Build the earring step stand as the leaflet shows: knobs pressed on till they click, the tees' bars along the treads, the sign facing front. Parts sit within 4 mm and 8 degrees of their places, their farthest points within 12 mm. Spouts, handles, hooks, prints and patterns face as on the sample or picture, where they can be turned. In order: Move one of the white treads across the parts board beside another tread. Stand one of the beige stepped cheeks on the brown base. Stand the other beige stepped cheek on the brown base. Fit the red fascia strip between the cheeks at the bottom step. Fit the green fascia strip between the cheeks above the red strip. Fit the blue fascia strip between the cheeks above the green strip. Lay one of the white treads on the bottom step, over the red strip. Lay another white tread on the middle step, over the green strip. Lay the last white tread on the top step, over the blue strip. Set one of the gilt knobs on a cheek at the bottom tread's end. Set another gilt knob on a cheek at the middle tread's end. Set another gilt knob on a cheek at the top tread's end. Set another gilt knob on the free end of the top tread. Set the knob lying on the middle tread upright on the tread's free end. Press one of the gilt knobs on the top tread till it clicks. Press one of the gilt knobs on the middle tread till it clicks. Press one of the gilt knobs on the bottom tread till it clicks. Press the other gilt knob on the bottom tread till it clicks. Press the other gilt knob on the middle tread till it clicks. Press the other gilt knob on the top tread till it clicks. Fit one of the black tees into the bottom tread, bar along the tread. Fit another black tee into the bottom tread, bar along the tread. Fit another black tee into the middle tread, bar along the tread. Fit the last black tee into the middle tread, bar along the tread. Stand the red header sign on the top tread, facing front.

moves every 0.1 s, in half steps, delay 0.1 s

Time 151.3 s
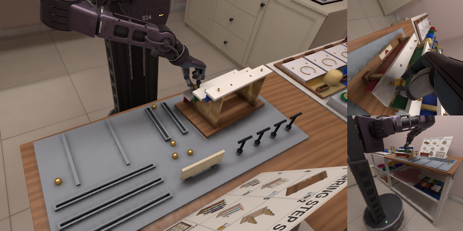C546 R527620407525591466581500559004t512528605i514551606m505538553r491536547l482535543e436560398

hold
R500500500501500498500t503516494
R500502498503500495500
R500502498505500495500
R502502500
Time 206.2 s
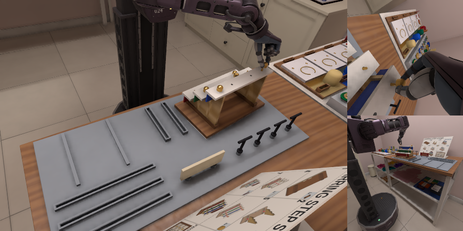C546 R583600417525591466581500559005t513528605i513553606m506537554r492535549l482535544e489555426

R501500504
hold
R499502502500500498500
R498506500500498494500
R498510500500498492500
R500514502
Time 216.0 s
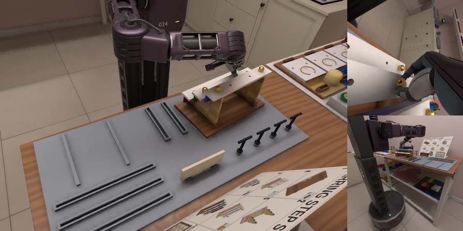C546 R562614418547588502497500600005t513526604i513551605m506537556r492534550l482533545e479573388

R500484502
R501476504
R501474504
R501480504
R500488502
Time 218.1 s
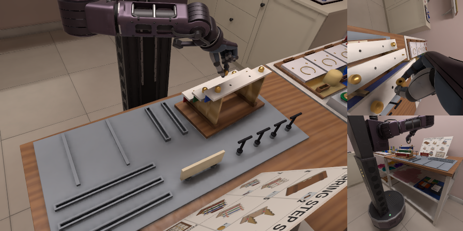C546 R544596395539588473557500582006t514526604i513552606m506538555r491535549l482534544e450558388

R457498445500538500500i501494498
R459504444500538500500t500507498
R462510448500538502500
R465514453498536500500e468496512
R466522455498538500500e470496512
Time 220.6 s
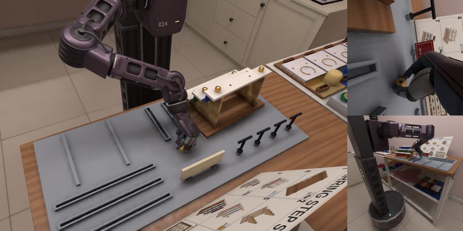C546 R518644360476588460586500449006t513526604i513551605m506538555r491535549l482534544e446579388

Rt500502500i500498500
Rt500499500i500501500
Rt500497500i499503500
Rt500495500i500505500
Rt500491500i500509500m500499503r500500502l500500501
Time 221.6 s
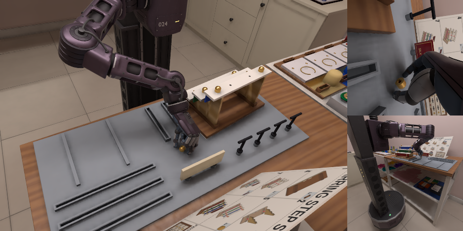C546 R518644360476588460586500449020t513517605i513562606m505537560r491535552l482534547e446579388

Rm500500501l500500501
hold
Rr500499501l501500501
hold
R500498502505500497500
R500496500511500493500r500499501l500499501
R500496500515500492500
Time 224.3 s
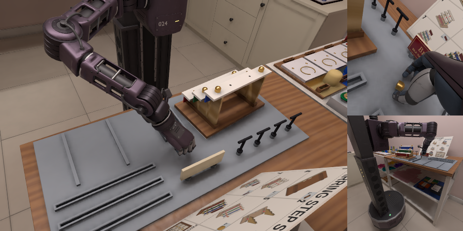C546 R518641360511598518585500448020t513517605i513562606m505537562r491533556l482533550e436576391

R500498500515500492500
R500498500514500490500
R500498500516500490500
R498498500516502490500
R500498500516502490500
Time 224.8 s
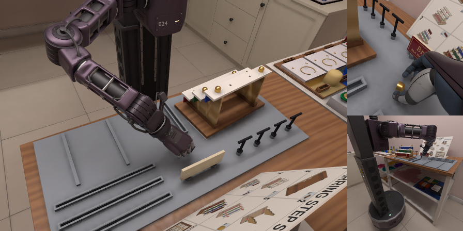C546 R518641359520593532585500448020t513517605i513562606m505537562r491533556l482533550e436581391

R500498500515500492500
R500498500515500492500
R500498500516500490500
R498500500516500490500
R499500502516500490500
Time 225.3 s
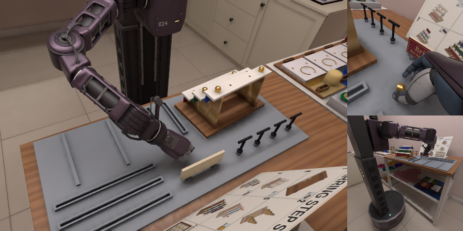C546 R518640359528585545585500447020t513517605i513562606m505537562r491533556l482533550e436585392

R500498502516500490500
R500498500516500490500
R500498498518502489500
R498498499516502490500
R498498500512500491500e508506498
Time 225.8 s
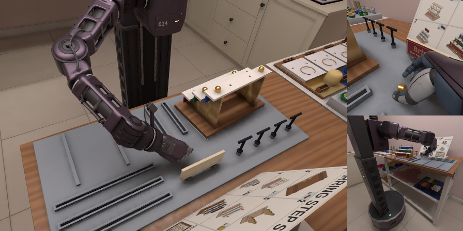C546 R517640359536574557585500447020t513517605i513562606m505537562r491533556l482533550e438590392

R499500502507500496500
hold
R500498502500500500500
hold
R503500503t500501500i500498500
R503508503500498500500t500506499i500494499r500501499
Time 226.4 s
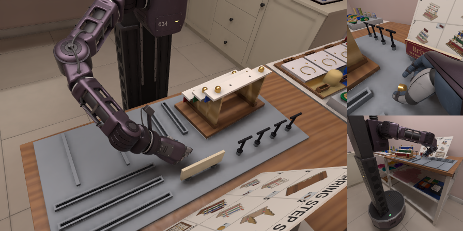C546 R517640359538570560585500447020t513517605i513562606m505537562r491533556l482533550e439591392

R503516505t500503500i500497500r500501500
R501520504499498502500t500505499i500494499r500500499
R500516502t500499500i499500500r500500501
R500508502t500499500i500501500
hold
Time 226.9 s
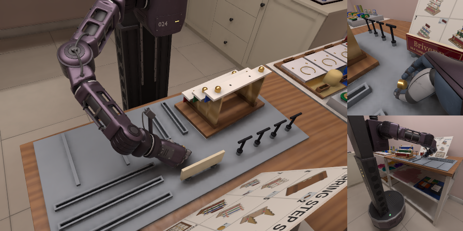C546 R518644359537571560585500448013t513521604i513557605m505537562r492534556l482533550e441593392

Ri500501500
hold
Rt500504500i500496500r500500499
hold
Ri500496500
Rt500503500i500495500
Rt500503500i500495500
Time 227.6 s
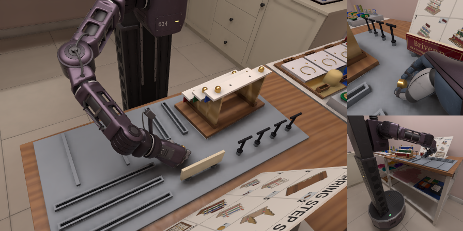C546 R518644359537571560585500448009t513524604i513555605m505537562r492534555l482533550e441593392

Rt500503500i500495500
Rt499500500i500498499
Rt500505499i501493498m500500499l501500499
Rt501511497i502488496m500500497r500500497l501500498
Rt502515495i502487495
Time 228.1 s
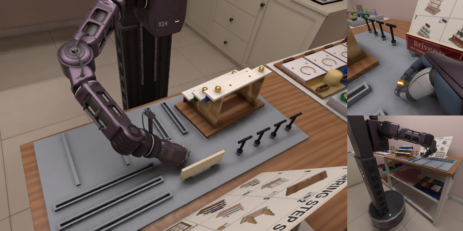C546 R518644359537571560585500448006t513525604i513550605m505537562r492534555l482533550e441593392

Rm500500497l501500498
Rt501516495i502487495m500500497r500500498l501500498
Rt501515495i502486495r500500498
Rm500500497r500500498l500500498
hold
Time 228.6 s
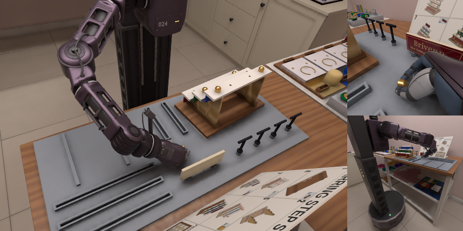C546 R518644359537571560585500448005t512526604i513550605m505537557r492534551l483533546e441593392

Rt502514496m500500498r500500498l500500498
Rm500500498r500500498
hold
R500496502
R500480502498498499500m500501498r500501499l500501499
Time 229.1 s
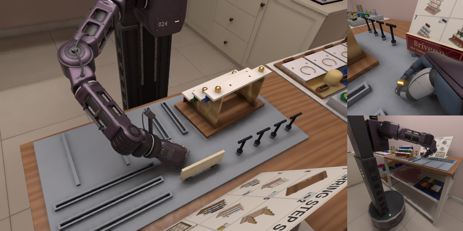C546 R518644359537571560585500448005t513526604i513550605m505537554r492533549l482533544e441593392

R501460504495496497500
R503436505487490497500
R503418505476484496500
R506410509472480495500r500501499l500501499
R507412513470480495500e483456498
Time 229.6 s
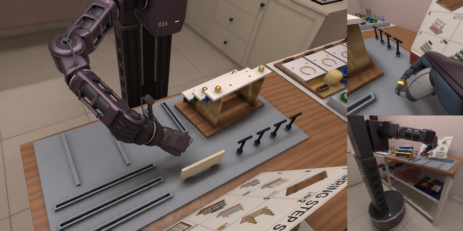C546 R518630360534577554589492456005t513526604i513550605m505538553r492534548l482534543e438587392

R510416514470480495500e485456500
R510422516470480495500
R516426521470478495500
R516434523472480495500
R518440524471480493500
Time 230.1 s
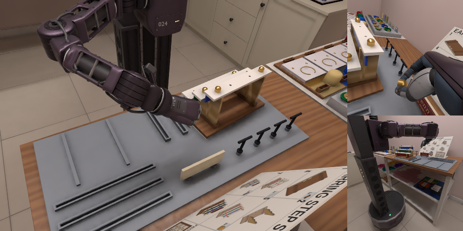C546 R521609363529589536595479478005t513526604i513550605m505538552r492535547l482535543e434577392

R519442526469480493500
R522448531470480495500
R528448538470478495500
R534454545472478495500e508474498
R539458550471480493500
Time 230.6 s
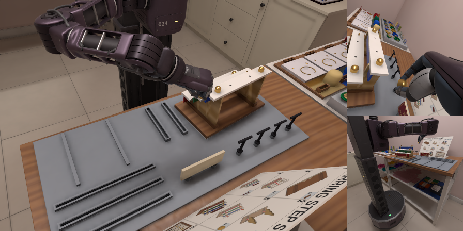C546 R526595370528595516596471503005t513526604i513550605m505538552r492535547l482535543e435572391

R543468555469480493500
R546478561470480495500
R552486565470480495500
R555496569470480495500
R557506572469480493500e535486491
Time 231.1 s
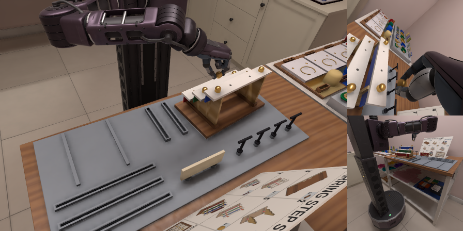C546 R539589385532595495591471529005t513526604i513550605m505538552r492535547l482535543e440567390

R558512574471480493500t503515495r499501500e541484492
R558518576472478495500e551486491
R558522574470478495500e556486492
R555522569470480495500e558490494
R549522564469480493500
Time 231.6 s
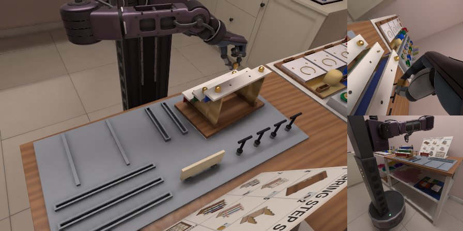C546 R554593403539589477582478553005t514526604i513550605m505538552r491536547l482535543e452563387

R544522561469480493500
R541522556470480495500
R540524554472480495500
R540528552474482494500
R543540555476484496500t500515495
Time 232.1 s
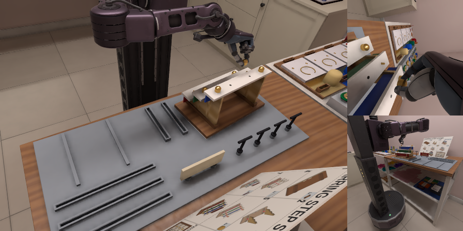C546 R566599417549578462570491571005t514526604i513550605m505538552r491536547l482535543e468563387

R545550555481486497500
R533548539485490498500
R514538521489494499500
R502522508
hold
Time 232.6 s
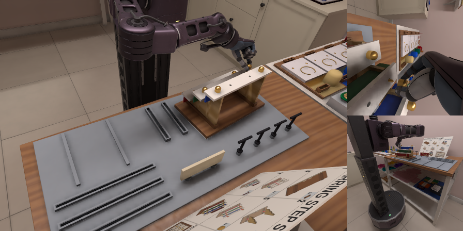C546 R574610426555571456563500578005t513527604i513551605m505538552r491536547l482535543e482572389

R500500502
hold
R500500502
R500504502500500502500
R500510502501500504500
R501514504
R501514504
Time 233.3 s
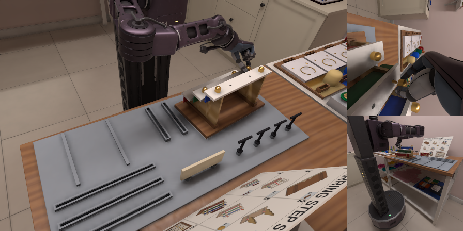C546 R574612426554572456563501578005t513527604i513551605m505538552r491536547l482535543e483573389

R500508502
hold
R500500502
hold
R500500502499500502500
R500502502501500504500
R500504502501500504500
